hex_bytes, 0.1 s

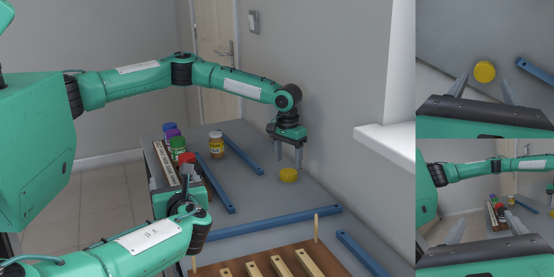R -116 439 832, -21 1 98, 98 0 21, 84. L 204 578 1162, 1 100 1, -62 -1 79, 70. Base. Camera 639, -3 38 92, 100 9 0

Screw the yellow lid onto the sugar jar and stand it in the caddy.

8008008008008008003C08088048868008008005D2800800800
